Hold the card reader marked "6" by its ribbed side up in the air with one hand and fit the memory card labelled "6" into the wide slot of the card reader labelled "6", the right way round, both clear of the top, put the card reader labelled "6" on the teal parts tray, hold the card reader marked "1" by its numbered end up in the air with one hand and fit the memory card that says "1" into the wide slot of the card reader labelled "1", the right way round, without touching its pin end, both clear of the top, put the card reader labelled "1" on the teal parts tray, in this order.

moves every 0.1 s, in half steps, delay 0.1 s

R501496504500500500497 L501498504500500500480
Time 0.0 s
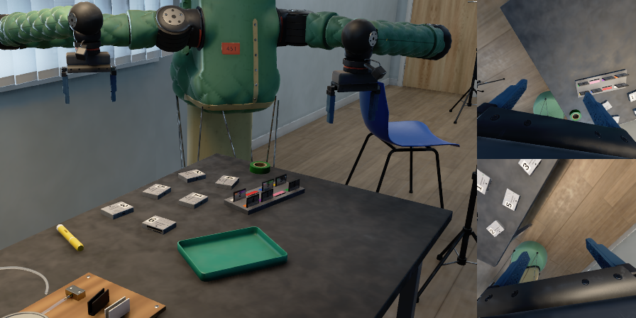C520 R403597631500600500404500471110e317563722 L577601613500600500404500471110e656559711

R506500497500502500500 L496502503500504500500
R513504490500504500494 L488508502500512500465
R524514472500510500500 L474524502500526500500
R538524454500516500497 L456542502500540500477
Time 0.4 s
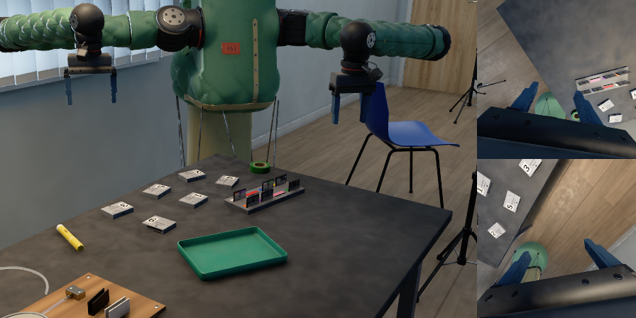C520 R404598629500600500404500474104e318565720 L575602613500600500403500477068e656560710

R554536438500522500500 L440560503500554500500
R564542426498526500497 L430568504500566500478e458534462
R567544421498528500500e572590400 L424572505498570500500e454534464
R570544423500530500497e577572404 L422572507498572500494e450540465
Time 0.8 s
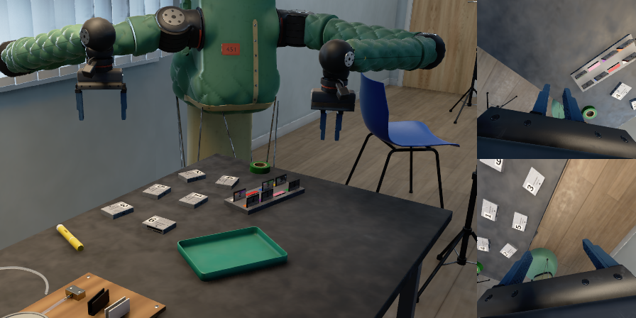C520 R415606614500600500401501490098e327581704 L562616613501600500402501519025e650566705

R570540423498530502500e578552412 L426570507500568502500e452540461
R570546423498528502497e575538416 L432574506500564502500
R569544419498528500500e575528420 L446566504500552500500
R567542419498530500496 L460554502498536500500
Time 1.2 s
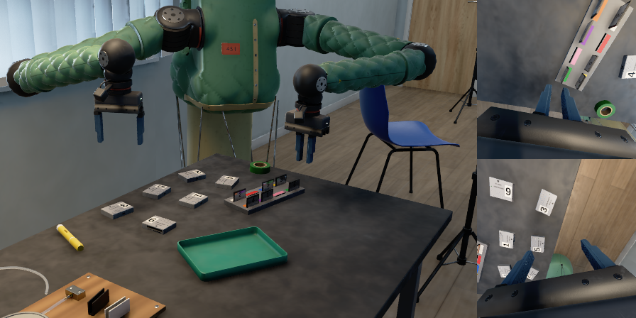C520 R429616597500600501401500511092e342591687 L547631613500600500422500562020e642573698

R567544419498530500500 L476540503498522500500
R569546419498530500497 L490522503
R567544419498528500500 L500506502
R569544419498528500500
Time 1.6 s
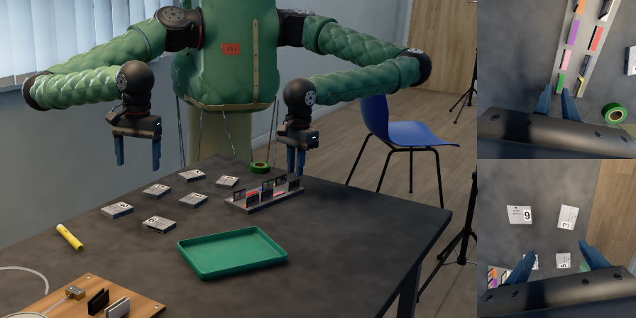C520 R443626580500600501405499532085e358598673 L542639613500600500431500572020e638577696

R564546424496528501500 L501498504
R559552431496526501500
R543552447498520500500
R529550463498514498500
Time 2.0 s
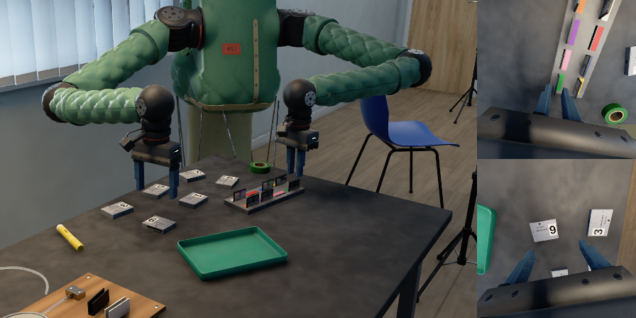C520 R456637565500600501413499549085e375604662 L542640613500600500431500572020e638578696

R514540482
R505526495498502500500
R500510500 L500496502
R500502502
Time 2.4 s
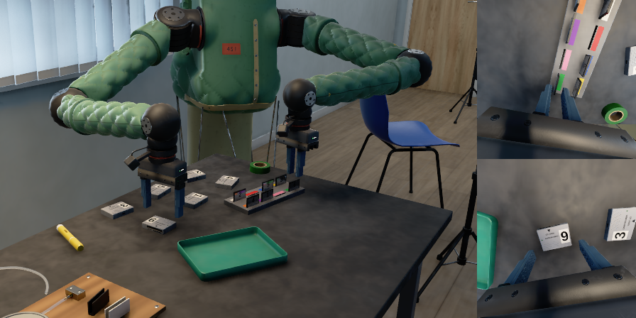C520 R459645561500600500415500553085e381607660 L542639613500600500431500572020e638577696

hold
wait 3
L501496504
R501492504 L501494504
L501494504
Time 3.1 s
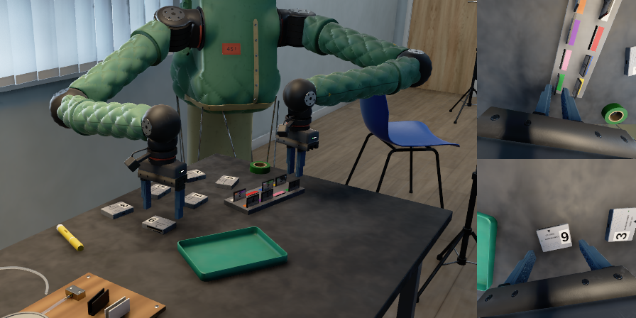C520 R459646561500600500415500553085e381607660 L542639613500600500431500572020e638578696

R501492504
hold
hold
R502502502 L502502502
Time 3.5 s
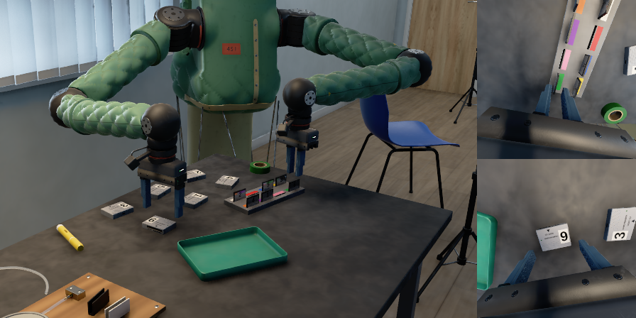C520 R459645561500600500415500553085e380607660 L542639613500600500431500572020e638577696

R502508502 L502508502
R503518504 L502518502
R502524502500502500500 L502524502
R502526502 L503526504
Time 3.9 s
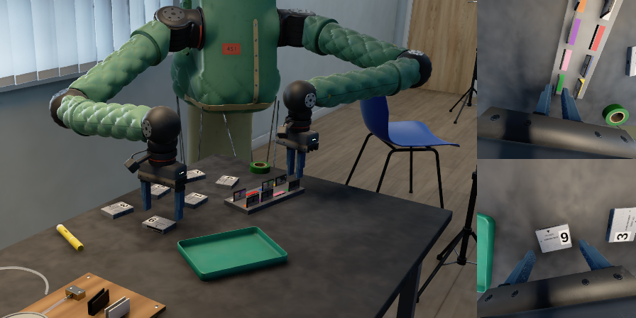C520 R459647561500600500415500553085e381608660 L542641613500600500431500572020e638579696

R502522502 L502522502500500500500
R501514504 L502514502
R500506502 L500506502
R500500502 L501502504
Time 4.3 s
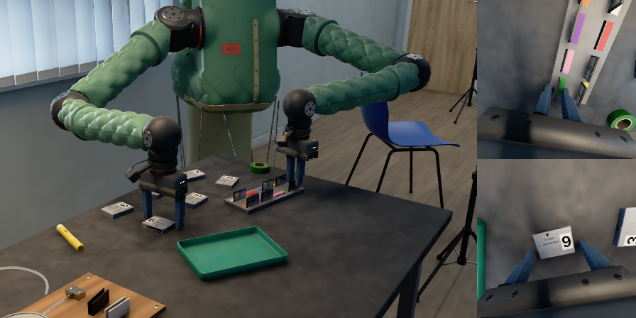C520 R459653561500600500416500554085e381610660 L543646613500600500431500572020e638581696

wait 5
R502496502
hold
hold
hold
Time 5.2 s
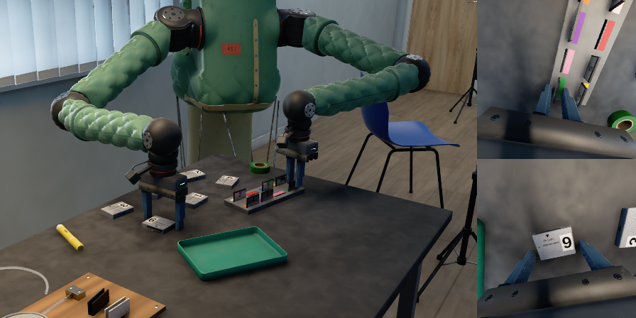C520 R459653561500600500416500554085e381610660 L542647613500600500431500572020e638582697

R502496502500500500460 L502496502500500500480
R502496502500500500460
R503496504500500500460
R501496504498500500460
R500496502498500500460
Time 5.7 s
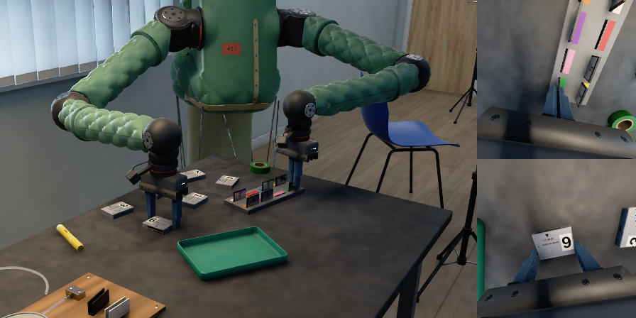C520 R459653561500600500416500554064e381610660 L543647613500600500431500572002e638582697

R500496502500500500490
R500492502500500500490 L500494502
R500484502500500500490 L500486502
R503468504e517502491 L500470502
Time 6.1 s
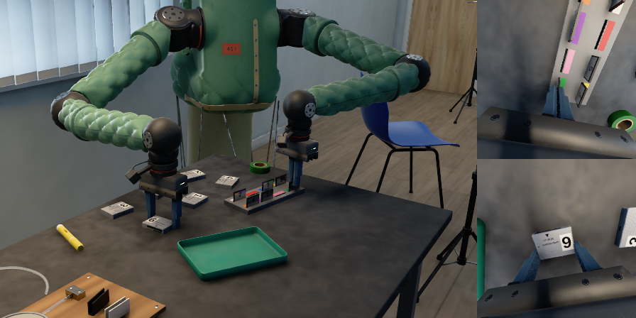C520 R459653561500600500416500554064e381610660 L543647613500600500431500572002e638582697

R505452505498498498500 L502450502e493478491
R516444510495490497500 L500436498503500504500e490474489
R530444514491478491500 L496430488507500507500
R550454521486464488500 L490438473512500512500
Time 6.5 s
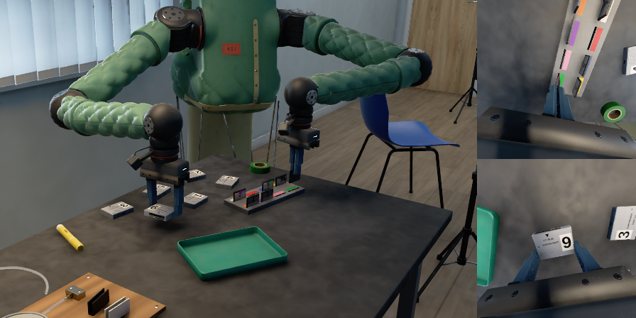C520 R461644562502600498413503550064e380608660 L542637613499600501431498572002e638577696

R567466527477452483500 L485444456517498518500
R579476531471444482500 L481454442521498521500
R586480534467440483500 L478458434524498525500
R588478536463440485500 L476460431524498527500
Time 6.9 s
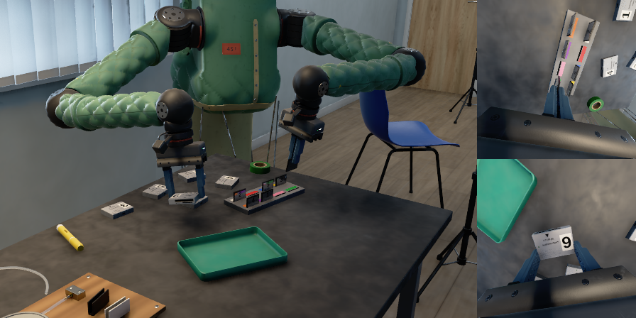C520 R475638567516597484403519514064e377608662 L539626602486598515431479570002e632576691

R586478536460440488500 L476460431524498527500
R586478536456442490500 L478458430524498527500e391500447
R588476538454444493500 L478458430526498526500
R582476536455450496500e511528506 L479460436524498525500
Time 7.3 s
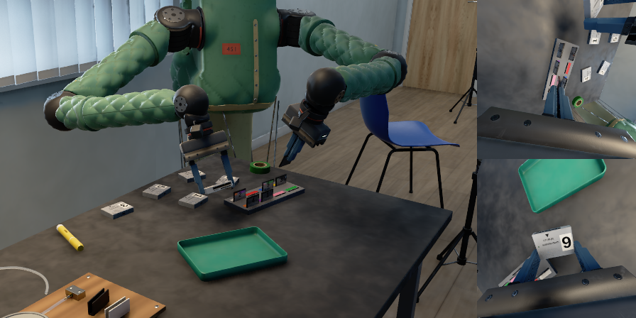C520 R493634574534588467408523467064e375611665 L534618587467589532437454562002e615577683

R573480532457456498500e513526504 L480466444521498521500
R567482529462460500500 L481468452519498519500
R556482524468468501500 L479478469516498516500
R546486522472476500500 L478490485514500512500
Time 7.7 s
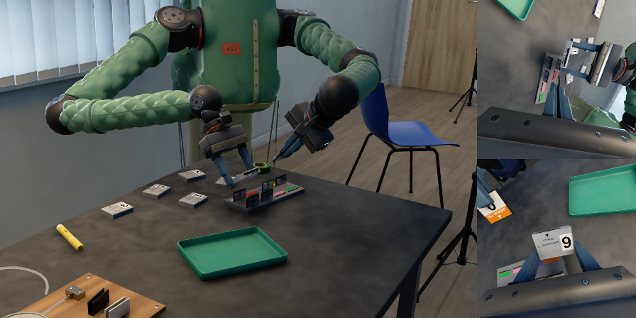C520 R507631580546577456424509436064e375614666 L530611575453576545445435553002e591574674

R533488517478482499500 L478504501509500509500
R518492510488490500500 L478514515
R509494505 L487518520500498502500
L490512518
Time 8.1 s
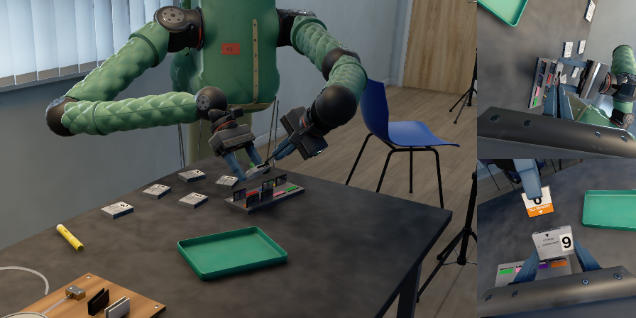C520 R513629582552571452431500427064e376615666 L525613573449571549449429549002e579573672

L496506513
hold
L499498508
R500496502
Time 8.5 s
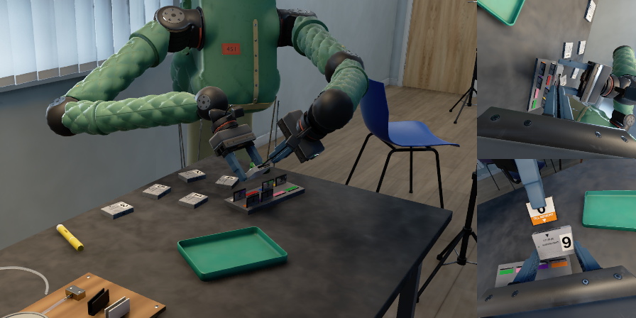C520 R513629582551571452431500427064e376615666 L524615574448570549449429548002e581576672

L501498508
hold
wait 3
L499496510
L497498510500502498500
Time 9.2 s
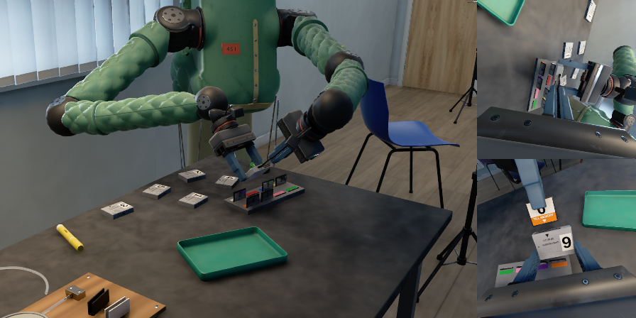C520 R513629582551571452431500427064e376615666 L524615574448570549449429548002e581576672

L496500513
L494502513499500496500
L496504513
L494504513
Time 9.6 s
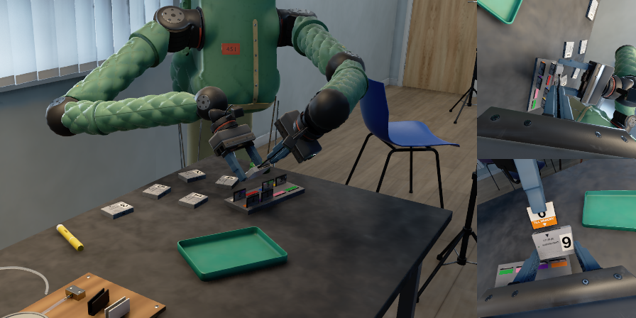C520 R513629582551571452431500427064e376615666 L523616575450571549448430549002e582577673

L496504511
L496504511
L496504511
R503496504498500500500 L496504511
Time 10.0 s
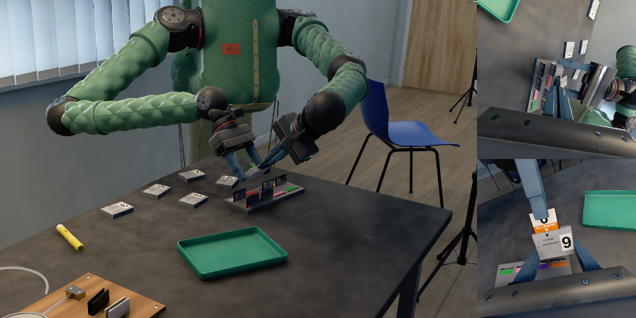C520 R513629582551571452431500427064e376615666 L521617577450571549448430548002e583578673

L497502508
L499500508
hold
hold
hold
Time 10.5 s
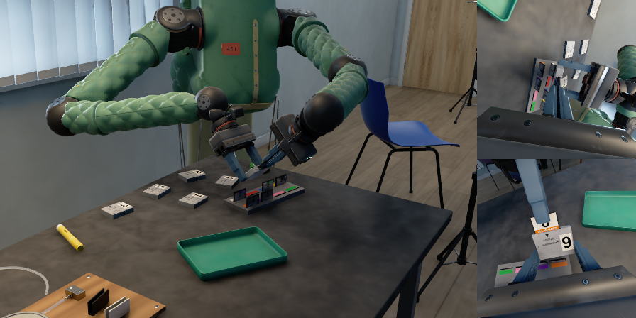C520 R513629582551571451431500428064e376615666 L521618577450571549448430548002e584579673

L499500506
L495504509
L494508513
L490510516
L488514516
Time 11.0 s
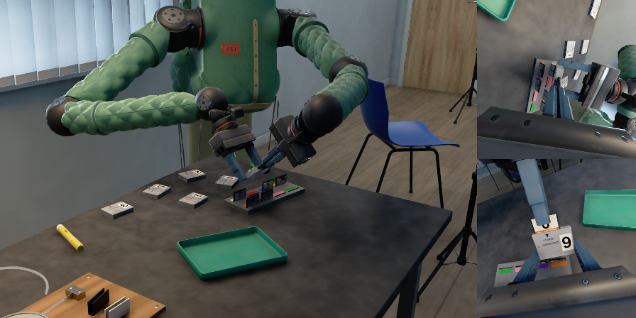C520 R513630582551571452431500427064e376615666 L520619578450572549447430549002e584580674

L486516516
L486514516
L488510514
R506486497 L492504511
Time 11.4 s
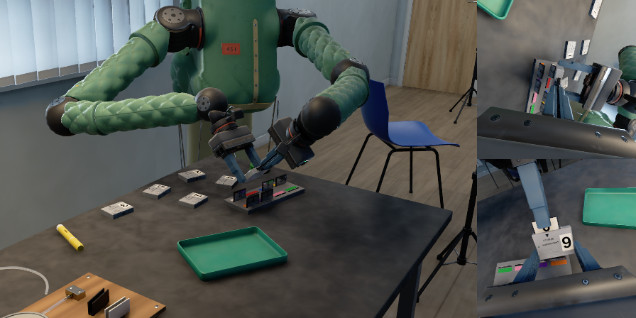C520 R513630583551572452431500427064e375615667 L519621579450572549447430549002e586582674

L497498507
L501492504
L504490501
L506490501
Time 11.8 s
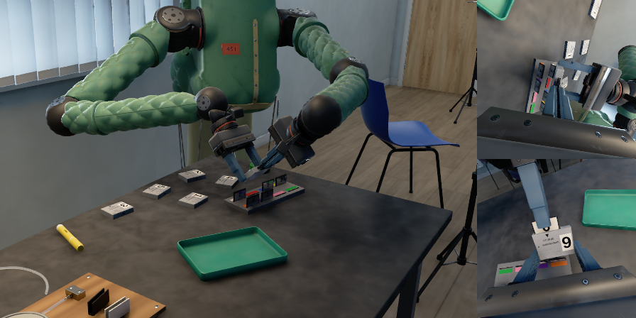C520 R513629582551571451431500427064e376615666 L520620578450572549447430549002e585581674

L506490501
hold
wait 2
L503494504500500500518
L503496504e456486492
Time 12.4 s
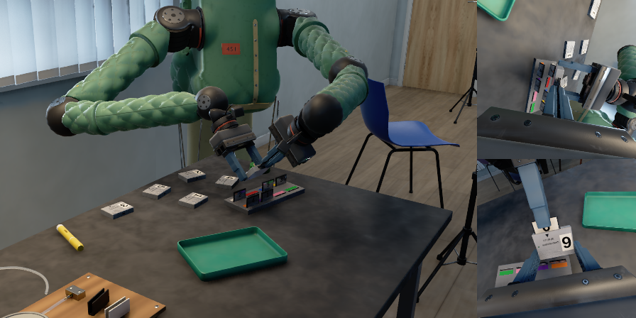C520 R513629582552570451431500428064e376615666 L520619578450571549448430548002e584581674

L501496504
hold
L506490501
L514482498
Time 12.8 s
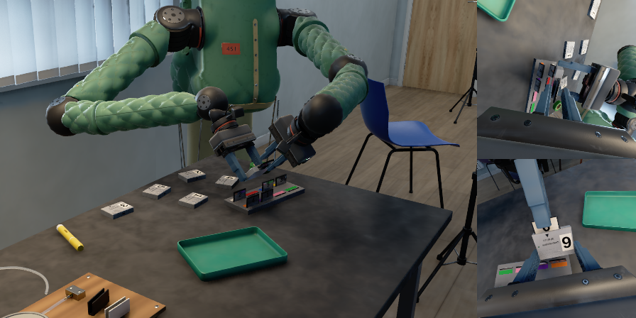C520 R513629582551570451431500427064e376615666 L520619578450571549448430548020e584579673

R500496500 L523474495495500497500
R497498494502500502500 L534476497491500493500
R489500481509502505500 L542490510484500486500
R483502468513506508500 L546510528479502479500
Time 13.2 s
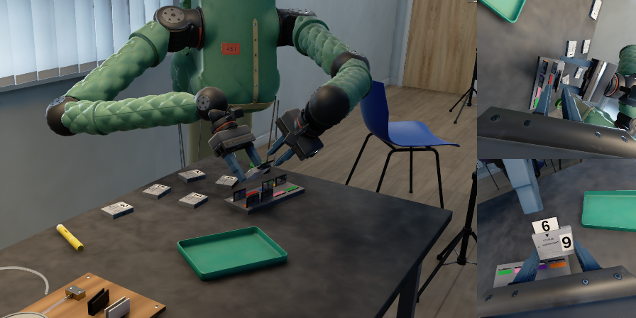C520 R513629581551572452431500427064e376615666 L525615576453575546445434551020e585576673

R472506449520508511500 L539530545472502472500e588502523
R464508433525510517500 L526544557465502467500
R458510419531514520500 L507552560460504463500
R458510409534518523500 L482558557458504460500
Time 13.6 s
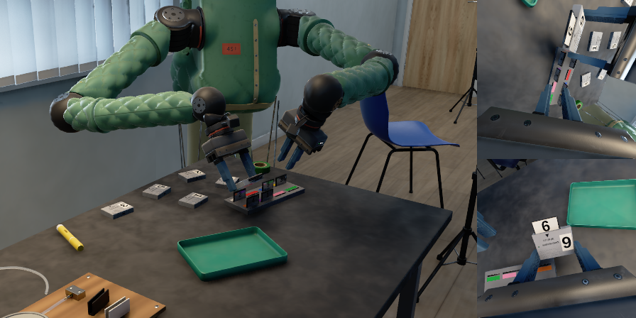C520 R506632569541583461427505432064e380611662 L532623585471591528435459564020e608576680

R468512404536520525500 L463560548462504461500
R488514403537520529500 L457558537467502468500
R509516408537522533500 L465548525476502477500
R527518419533522534500e683456437 L484534514488502488500e479508493
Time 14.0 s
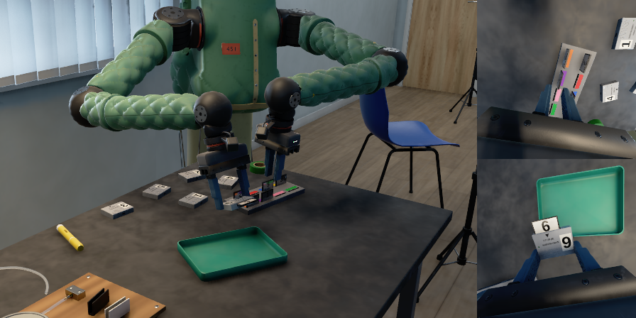C520 R501636548521596482417507445064e398603650 L525635593496600504430495571020e616575683

R531522435526520528500 L493520509495500495500e481508493
R525528452520514523500 L499508506498500498500
R512530470511508517500
R504524489503504508500
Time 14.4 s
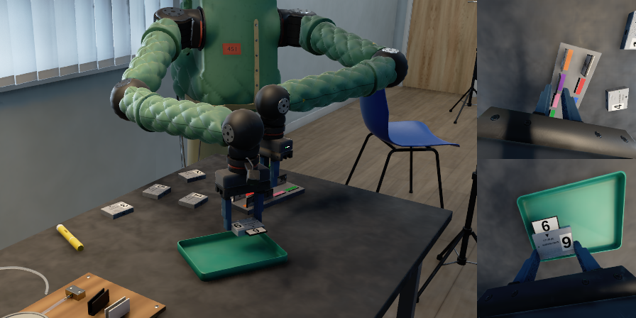C520 R506642535502600499410501456064e429594640 L523640594500600500431500572020e615575682

R500518502 L497496505
hold
R502500502
L502496502
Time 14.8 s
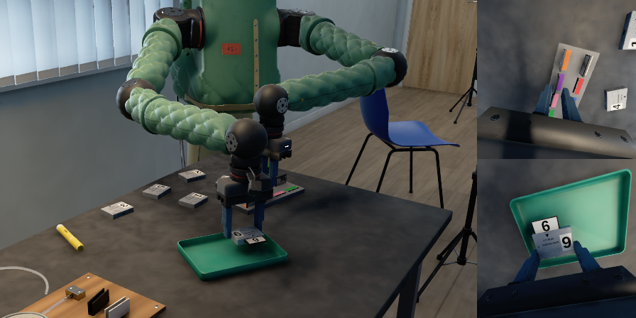C520 R506645534500600500410500457064e433594640 L523640595500600500431500572020e615575682

R503496504
R503498504 L500498502
R503502504 L500504502
R501510504 L502510502
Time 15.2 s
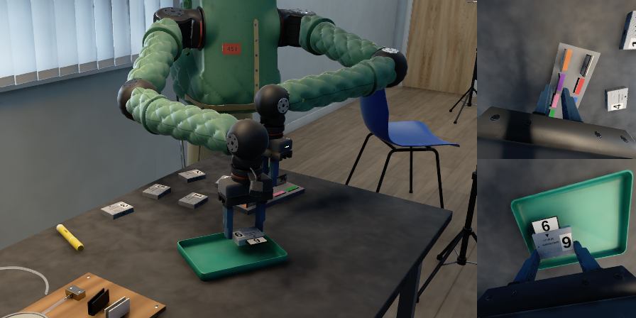C520 R506646534500600500410500457064e434594640 L523640594500600500431500572020e615575682

R503518504 L502520502
R503522504 L500524502
R503520504 L501524504
R501516504 L502516502
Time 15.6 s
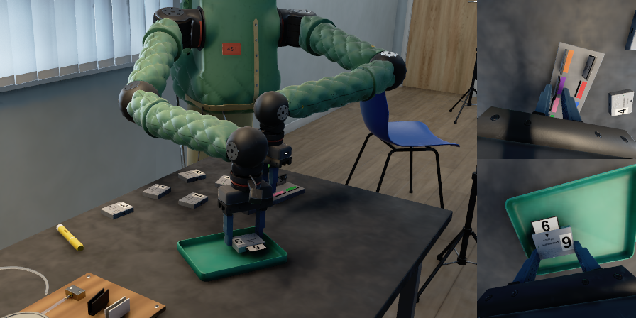C520 R506650534500600500410500457064e434596640 L523645594500600500431500572020e614577682

R501508504 L503508504
L501502504
hold
hold
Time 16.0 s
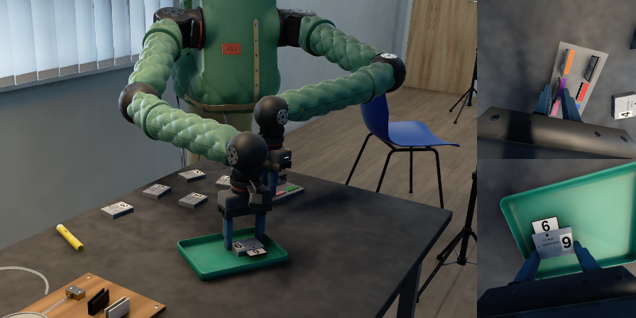C520 R506652534500600500410499457064e434597640 L523647595500600500431500572020e614579683

hold
hold
R502498502500500500512 L500498502500500502480
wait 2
R501496504
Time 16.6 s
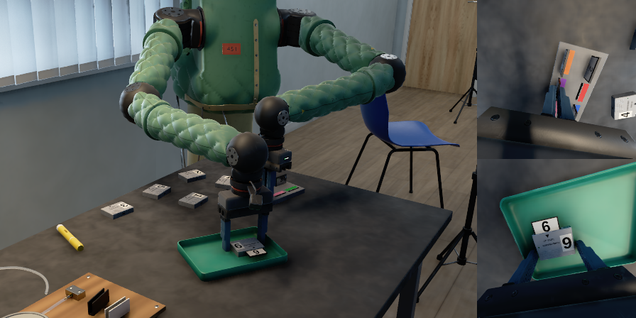C520 R507653534500600500410500457076e435597640 L523647594499600500431499572003e614579683

hold
R501488504 L502488502
R501478504 L502480502
R501458506500502500500 L502462502
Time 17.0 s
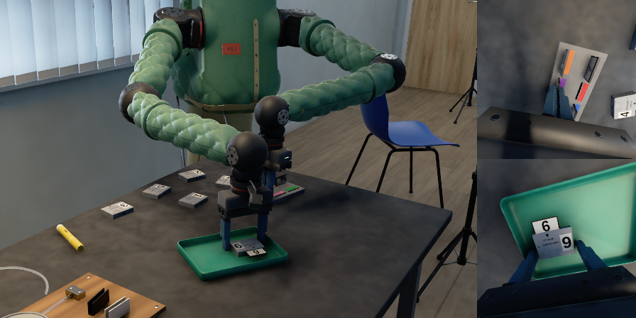C520 R506652534500600500410500457076e435597640 L523646594499600500431499572002e614579683

R499442508500504500500 L501446504e491476493
R491436524500510500500 L500434500496492503500
R482446543500518500497 L502432498493484507500
R472464569502528500500e447524514 L501444492488472514500
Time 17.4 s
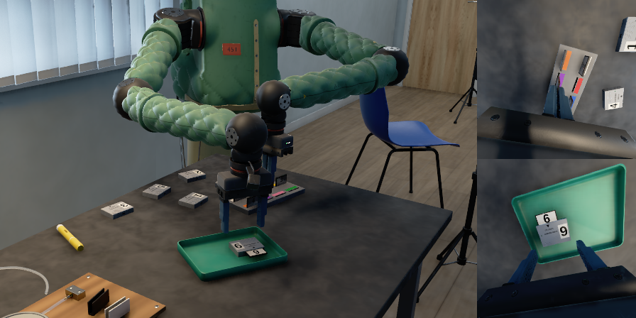C520 R505641537499600499408499462076e431594640 L523636594498600498428500569002e615573682

R465480590502538500500 L502452486483458523500
R459492605502544500500 L502462484482448531500
R457496609502546500500 L503466481481444535500
R456498612502548500500 L503468481483442539500
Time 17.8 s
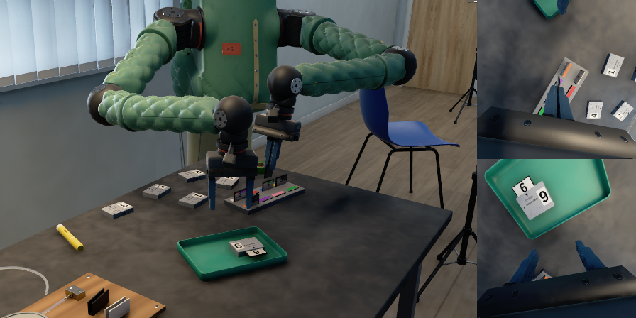C520 R498638556500600499401500488073e412599645 L523627591484598485411492544002e623574686

R456498612502548500500e423542542 L503466479486442542500e534540525
R456496612502546500497 L503468479488446544500
R456498612502546500500e423510538 L501466482491448548500
R457500607502546500500e419496538 L503466481493448552500
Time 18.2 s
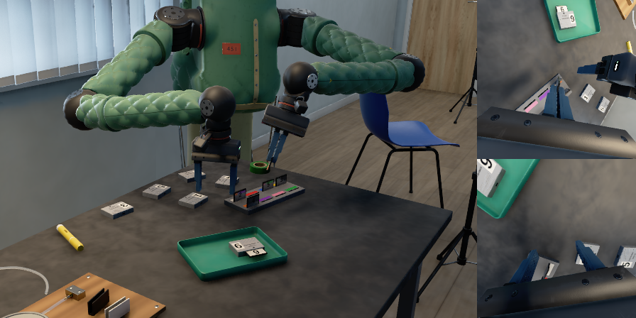C520 R488637578500600499402500521073e392606654 L524620586466588465406467508002e632580692

R458504603502546500500 L503464481494450553500
R466516588502538500500 L503464481498452557500
R475528564502528500500 L503464481500456559500
R485534539502516500500 L505466481502462556500e503568524
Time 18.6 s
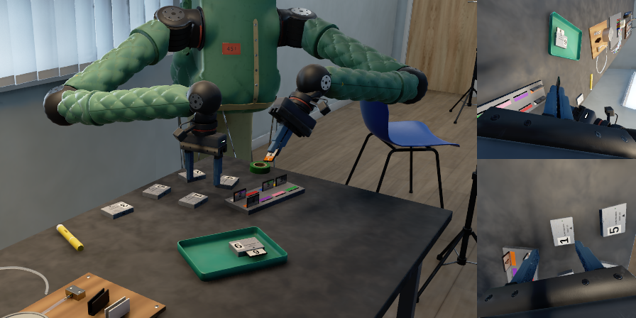C520 R480640597500600499413500549070e376606662 L524613582451570449428434478002e638592699

R494530517 L504468485502468552500e499562520
R501518506 L503474490502476544500e494552515
R501506504 L503480493501484532500
L502488498500492516500
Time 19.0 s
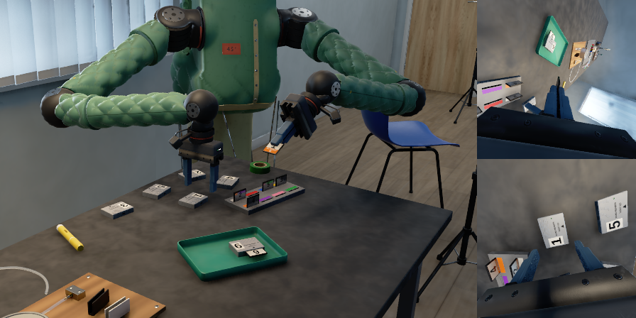C520 R479646600500600500415500553070e372609666 L525608578441553439461415464002e640604704

hold
hold
hold
hold
hold
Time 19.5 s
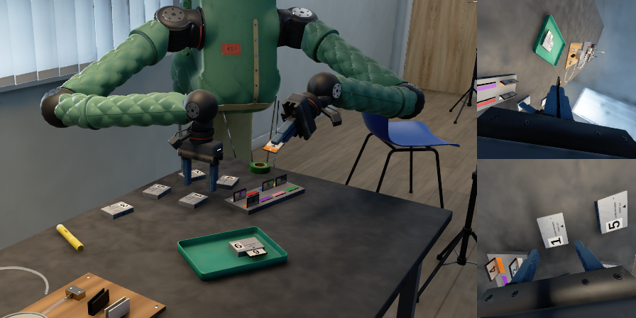C520 R479646601500600500415500553070e372609666 L525607578440550437466414463002e640606705

L503496504
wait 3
R500502502
R500508502500502500500
R500518502
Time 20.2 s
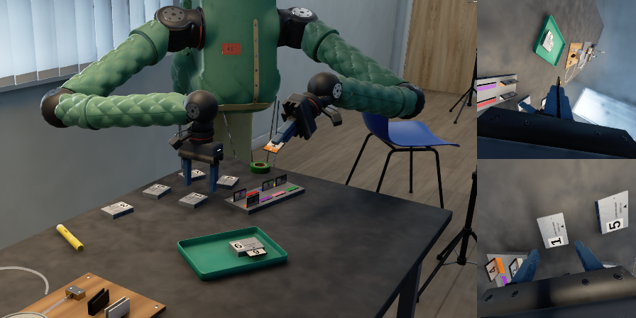C520 R479646600500600500415500553070e372609666 L525607578440550438465414463002e640606705

R500524502
R500524502
R500520502
R500512502
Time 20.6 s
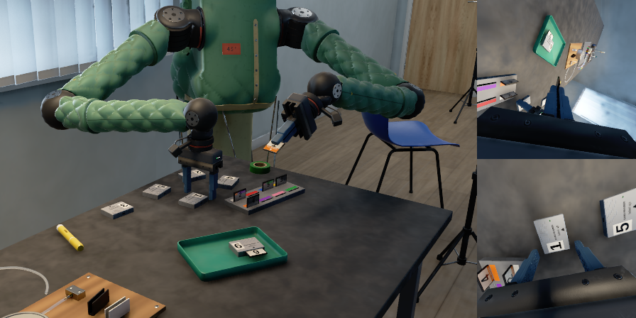C520 R479651600500600500415500553070e372611667 L525607578440550438465414463002e640606705

R500506502
R500500502
hold
hold
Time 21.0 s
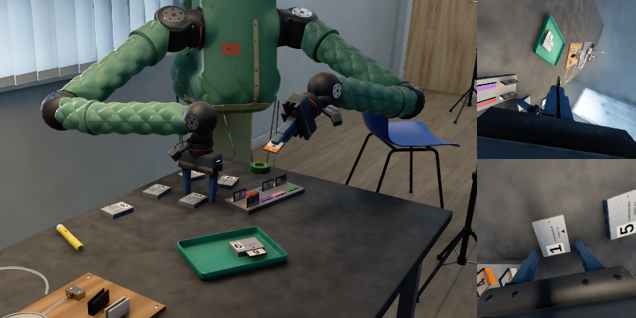C520 R478653600500600500415500553070e372611667 L525607578440550438465414463002e640606705

hold
R500496502500500500460
R500496502500500500460
R500496502500500500460
hold
R502496502500500500460
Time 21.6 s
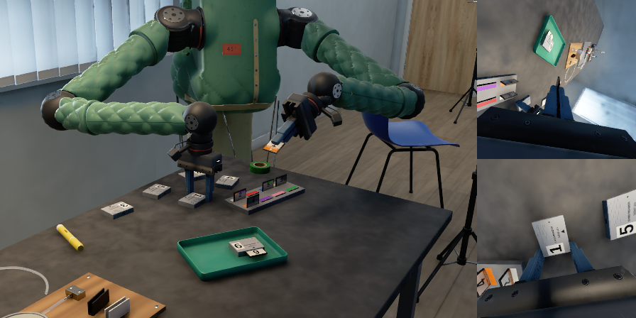C520 R478653600500600500415500553049e372611667 L525607578440550438465414463002e640606705

R503496504500500500490
R503492504500500500490
R500484502498500500490
R500470500498502500500 L496498503
